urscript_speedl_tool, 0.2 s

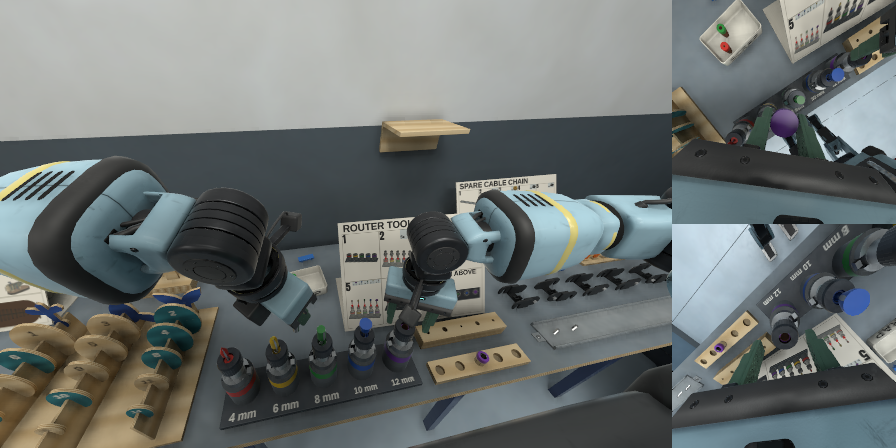R 146 423 255, 0 100 0, -96 0 29, 58. L -70 330 219, 17 95 26, 81 2 -58, 33. Base. Head -10 36. Camera 605, 0 58 81, 100 0 0

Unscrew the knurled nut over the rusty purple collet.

speedl(in_tool([-0.009, 0.005, 0.013, 0.00, 0.00, 0.66]), a=5) # right
rq_move(120) # right
speedl(in_tool([0.000, 0.000, 0.000, 0.00, 0.00, 0.00]), a=5) # left
rq_move(254) # left
set_base([0.000, 0.000, 0.00])
set_head([0.00, 0.00])
